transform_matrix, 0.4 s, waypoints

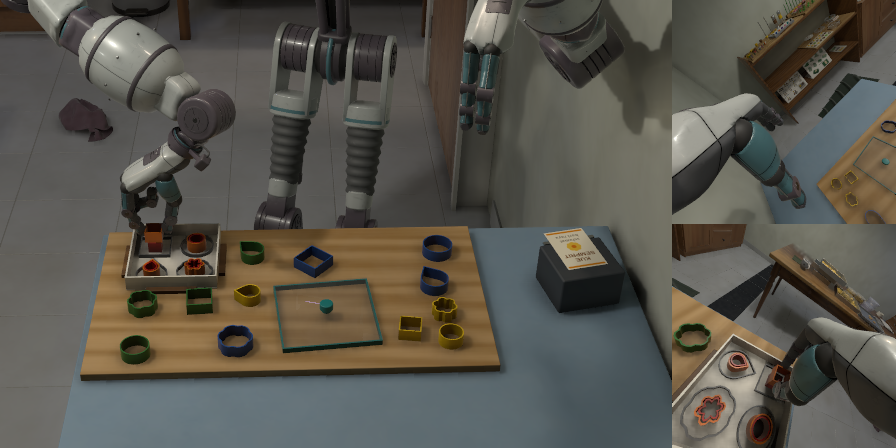R 608 -160 856, -1 1 -100, 27 -96 -2, 15, tips 22 33 154, 23 80 155, 9 55 81. L 714 441 1279, 0 0 -100, -100 0 0, 119, tips 21 13 152, 30 -130 154, 6 -130 154. Base. Camera 2160 613 2077, -79 -21 -58, -27 96 1
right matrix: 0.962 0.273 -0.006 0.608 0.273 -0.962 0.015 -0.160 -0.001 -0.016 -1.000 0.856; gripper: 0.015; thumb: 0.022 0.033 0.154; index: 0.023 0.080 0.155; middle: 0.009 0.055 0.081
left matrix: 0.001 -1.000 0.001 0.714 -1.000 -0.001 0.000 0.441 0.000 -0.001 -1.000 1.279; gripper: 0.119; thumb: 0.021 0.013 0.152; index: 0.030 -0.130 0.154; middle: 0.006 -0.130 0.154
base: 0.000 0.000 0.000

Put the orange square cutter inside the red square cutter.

right matrix: 0.962 0.273 -0.006 0.608 0.273 -0.962 0.015 -0.159 -0.001 -0.016 -1.000 0.851; gripper: 0.000; thumb: 0.022 0.039 0.152; index: 0.024 0.074 0.154; middle: 0.009 0.054 0.081
left matrix: 0.001 -1.000 0.001 0.714 -1.000 -0.001 -0.001 0.441 0.001 -0.001 -1.000 1.279
